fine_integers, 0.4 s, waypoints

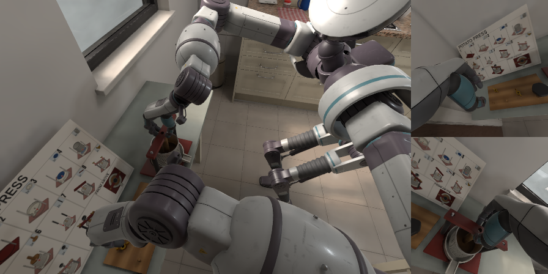R 747 175 173, 3 -3 -100, 97 -25 3, 24, tips 21 36 153, 30 81 154, 6 81 154. L 750 535 234, 1 0 -100, -100 -9 -1, 27, tips 21 -34 153, 29 -81 155, 6 -82 155. Base. Camera 587 640 715, -1 -64 -77, -100 -2 2
74673,17549,17333,24513,19008,41,2441,2140,3591,15255,2978,8051,15385,582,8094,15354,74998,53474,23438,-23143,21177,-67,2705,2127,-3433,15287,2947,-8146,15464,564,-8210,15452,0,0,0

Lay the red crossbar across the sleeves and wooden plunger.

74682,17550,16168,24510,19008,39,954,2327,5667,14612,2943,6796,15023,605,7319,15033,74976,53467,23468,-23140,21176,-71,2689,2121,-3461,15289,2943,-8140,15465,567,-8209,15450,3,-9,-1
